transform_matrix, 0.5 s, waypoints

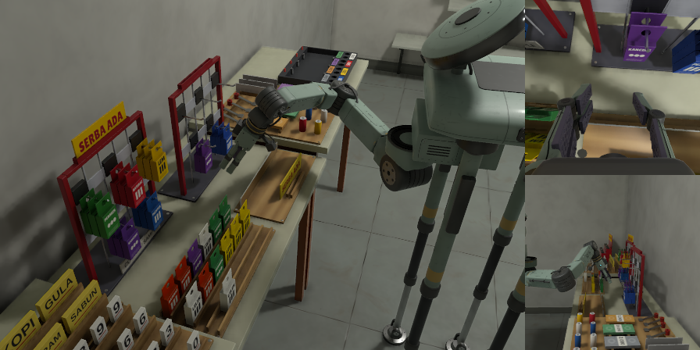R 735 10 907, 51 -3 -86, -6 -100 0, 60. Base. Camera 368 1159 1729, 18 -79 -59, -97 -23 0
matrix: 0.861 -0.060 0.506 0.735 -0.051 -0.998 -0.031 0.010 0.507 0.001 -0.862 0.907; gripper: 0.060
base: 0.000 0.000 0.000

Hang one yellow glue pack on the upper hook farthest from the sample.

matrix: 0.855 0.170 0.491 0.633 0.146 -0.986 0.086 0.157 0.499 -0.002 -0.867 0.904
